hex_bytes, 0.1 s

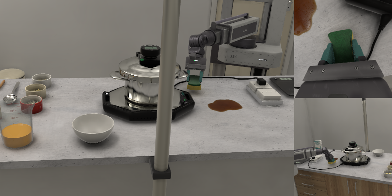R 250 641 1598, -6 88 -47, -99 0 12, 48. Base. Camera 703, 2 42 91, 100 -4 0

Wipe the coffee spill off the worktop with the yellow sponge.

8DD75186D82382C7D780F800800800
